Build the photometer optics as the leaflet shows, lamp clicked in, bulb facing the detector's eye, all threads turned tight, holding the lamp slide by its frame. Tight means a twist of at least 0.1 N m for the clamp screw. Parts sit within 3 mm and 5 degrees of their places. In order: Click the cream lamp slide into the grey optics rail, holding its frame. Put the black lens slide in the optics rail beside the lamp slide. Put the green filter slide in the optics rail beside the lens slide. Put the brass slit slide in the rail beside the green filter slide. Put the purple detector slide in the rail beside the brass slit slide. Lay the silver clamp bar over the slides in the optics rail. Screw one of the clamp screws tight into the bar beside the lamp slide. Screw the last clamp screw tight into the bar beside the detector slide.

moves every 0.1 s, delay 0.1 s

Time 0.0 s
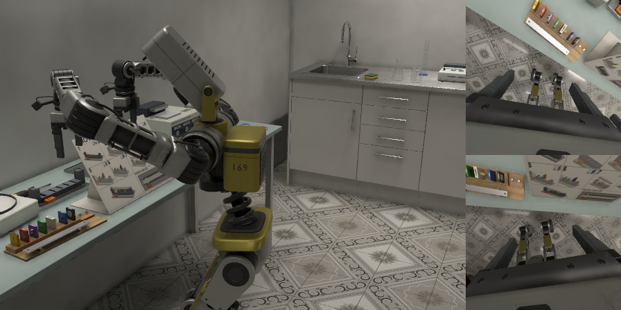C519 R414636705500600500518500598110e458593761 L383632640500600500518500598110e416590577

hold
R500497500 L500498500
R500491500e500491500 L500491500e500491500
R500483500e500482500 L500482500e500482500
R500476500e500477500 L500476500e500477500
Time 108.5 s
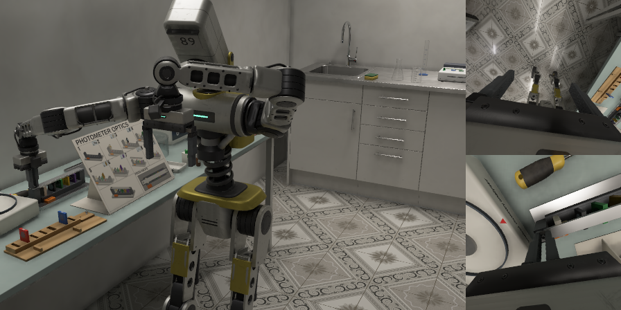C519 R321692717500600500559500581009e366615665 L469611557500600500411500546110e539569570

hold
R501500500500477500510e500504500
R501500500500454500500
R501500500500443500500
R500500499500443500500
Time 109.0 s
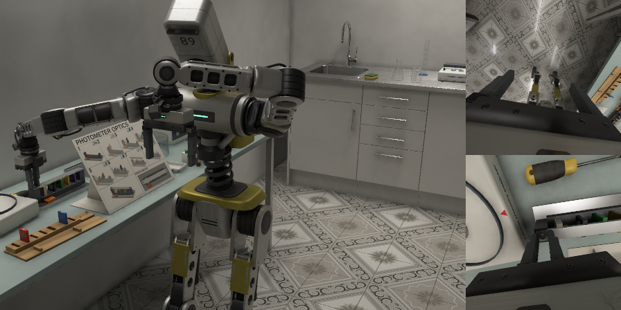C519 R321692717500600500531500595019e366616665 L469611557500600500411500546110e539568570

R500500500500444500500
R500500500500444500500
R500500500500444500500
R499500500500443500500
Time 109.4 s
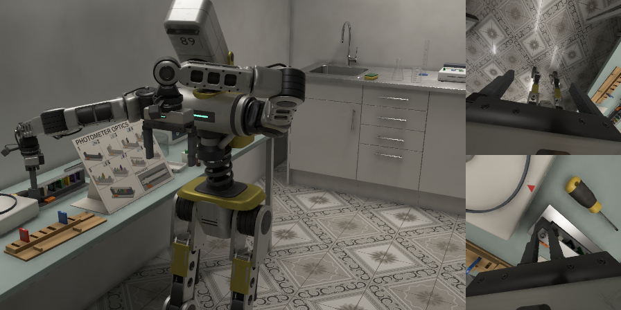C519 R321692717500600500451500587019e366615665 L469611557500600500411500546110e539569570

R500500500501443500500
R500500500501444500500e501504498
R500500500500444500500
R500500500500444500500
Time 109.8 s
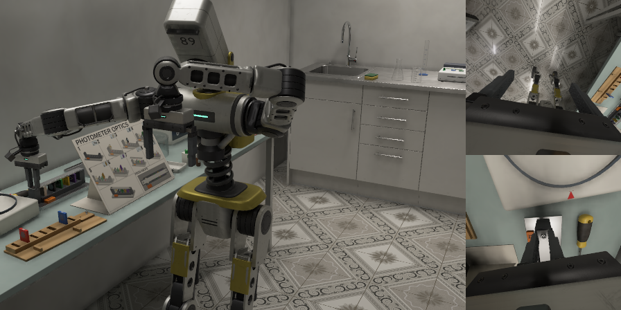C519 R321692717500600500403500523019e366616665 L469611557500600500411500546110e539569570

R500500500500444500500
R500500499500444500500
R500499500500443500500
R500499500500443500500
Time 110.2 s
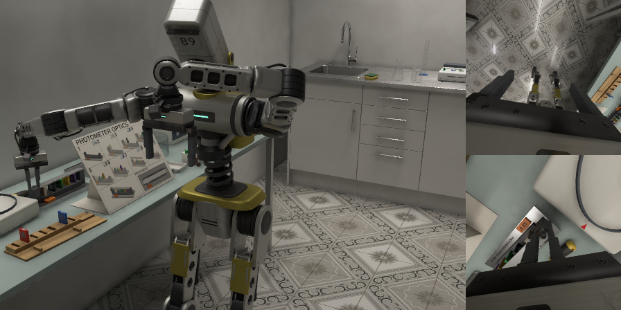C519 R321692717500600500417500445019e366616665 L469611557500600500411500546110e539569570

R500500500500444500500e501504499
R500500500500444500500
R500500500500444500500
R500500500500444501500
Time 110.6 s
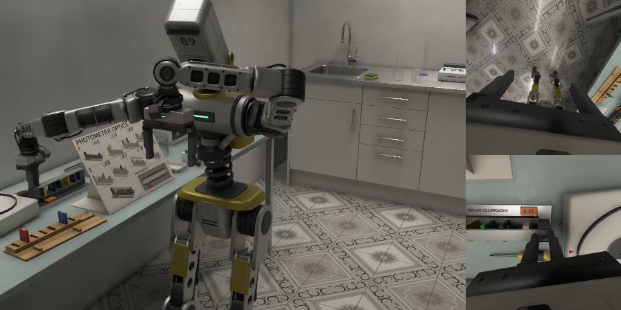C519 R321692717500600500484500401019e367618665 L469611557500600500411500546110e539569570

R500500500500443501500
R500500500500443500500
R500500500501444500500
R500500501501444500500e501505499
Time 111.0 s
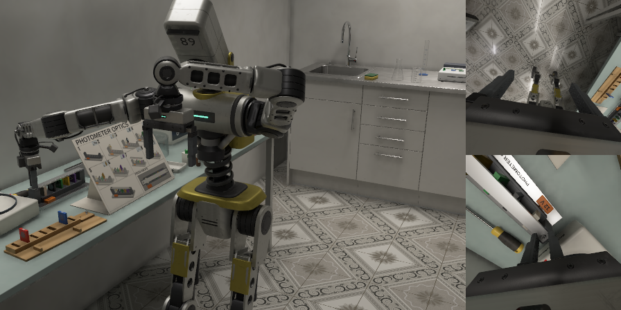C519 R321692717500600500562500422019e367618665 L469611557500600500411500546110e539569570

R500500500500444500500
R500500499500447500500
R500500500500466500500
hold
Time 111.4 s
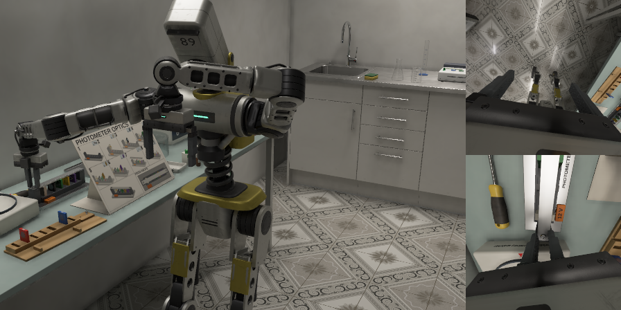C519 R321692717500600500599500490019e367619664 L469611557500600500411500546110e539569570

hold
hold
R500500500500523500481
R500500500500546500500
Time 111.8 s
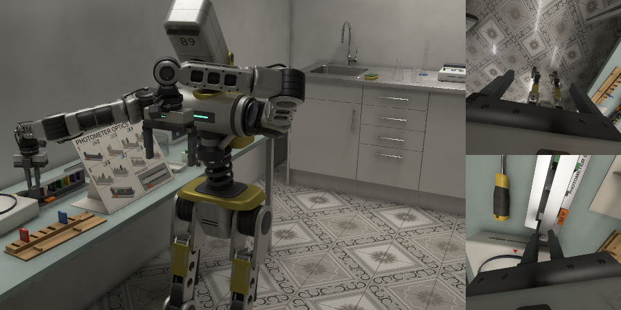C519 R321692717500600500600500501019e367619664 L469611557500600500411500546110e539569570

R500500500500555500500
R500500500499556500500
R500500500499556500500
R500500500500556500500
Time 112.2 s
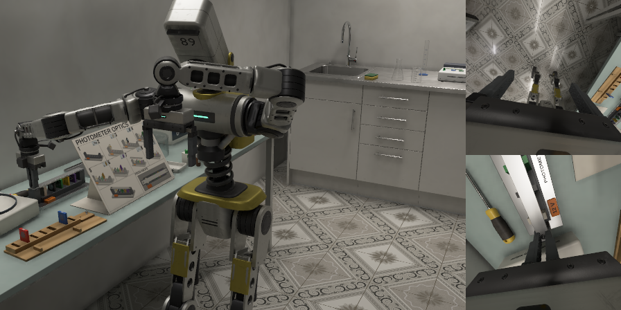C519 R321692717500600500575500434009e367618664 L469611557500600500411500546110e539569570

R500500500500557500500
R500500500500557500500
R500500500500556500500
R499500501500556500500e500502501
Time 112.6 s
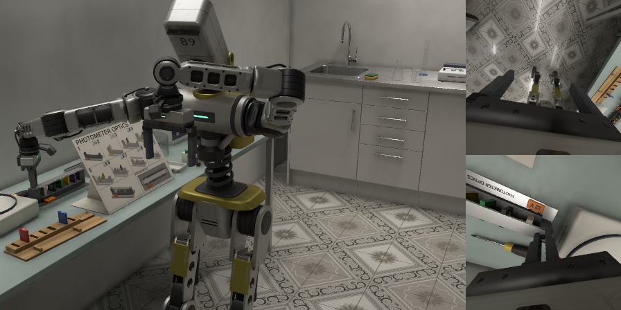C519 R321692717500600500503500400009e367617664 L469611557500600500411500546110e539569570

R499500501500557500500
R500500501500557500500
R500500501500556500500
R500500501500556500500
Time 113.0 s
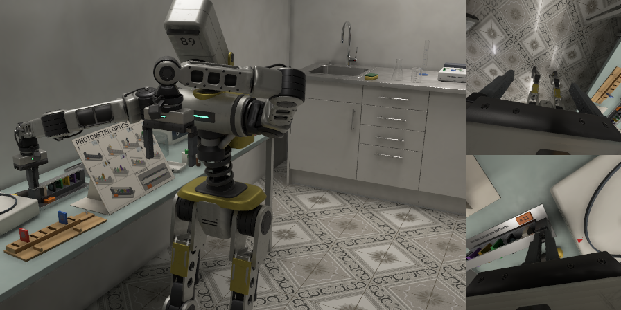C519 R321692717500600500429500430009e367617665 L469611557500600500411500546110e539569570

R500500501500556500500
R500500501500557500500
R500500501500557500500
R500500502500556500500
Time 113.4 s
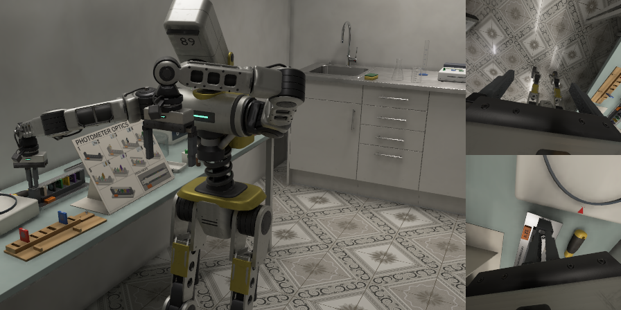C519 R321692717500600500400500504009e366616665 L469611557500600500411500546110e539569570

R501500502500556500500
R501500501500557500500
R501500501500557500500
R501500501500556500500
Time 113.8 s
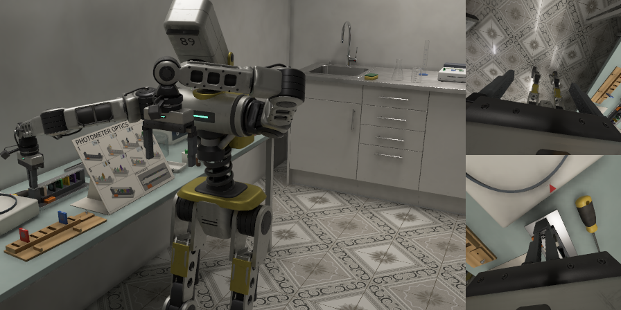C519 R321692717500600500435500576009e366615665 L469611557500600500411500546110e539569570

R501500501500556500500
R501500501500557500500
R501500501500557500500e500503500
R501500501499553500500
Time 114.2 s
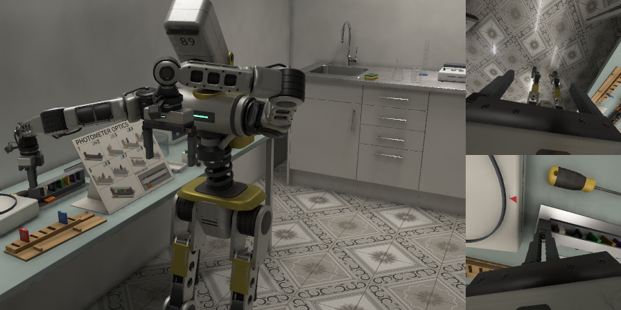C519 R321692717500600500512500599009e366615665 L469611557500600500411500546110e539569570

R501500500499533500500
R501500500500513500500
hold
hold
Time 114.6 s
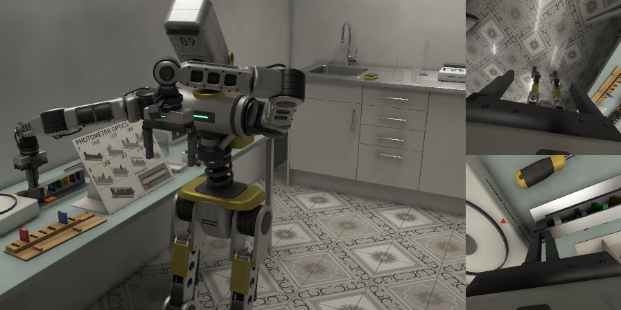C519 R321692717499600500559500581009e366615665 L469611557500600500411500546110e539569570

R501500500500476499510
R501500500500452499500
R501500500500442500500
R500500500500443500500
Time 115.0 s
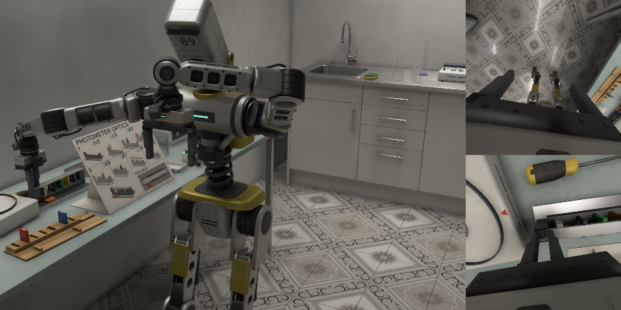C519 R321692717500600500529500596019e366615665 L469611557500600500411500546110e539569570

R500500499500443500500
R500500500500442500500
R500500500500442500500e501504499
R500500500500442500500
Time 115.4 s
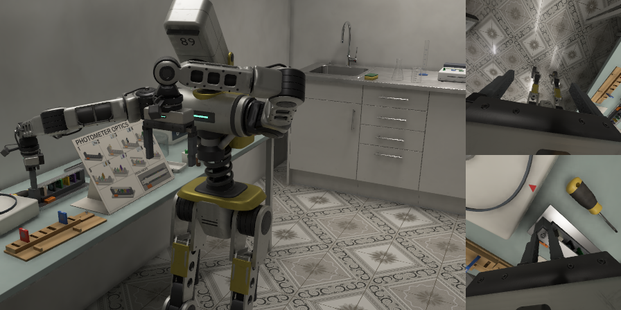C519 R321692717500600500448500586019e366615665 L469611557500600500411500546110e539569570

R500500500500442500500
R499500500500442501500
R500500500500442501500
R500500499500443500500
